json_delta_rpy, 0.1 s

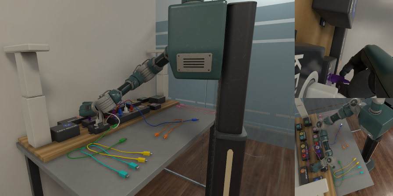R 602 -128 75, 40 -75 -53, 90 43 6, 3, tips 14 35 124, 16 61 126, 7 45 63, -10 43 57, -22 41 51. Base. Camera -5 673 402, 31 -92 -23, -95 -31 -1

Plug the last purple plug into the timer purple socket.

{"arm": {"position": {"x": -3.8, "y": 6.0, "z": 12.0}, "grip": 0.08, "thumb": {"thumb_x": -0.1, "thumb_y": -3.1, "thumb_z": 0.5}, "index": {"index_x": -0.5, "index_y": 2.8, "index_z": -0.1}, "middle": {"middle_x": 0.0, "middle_y": -0.5, "middle_z": 2.5}, "ring": {"ring_x": 0.3, "ring_y": -1.5, "ring_z": 1.1}}}
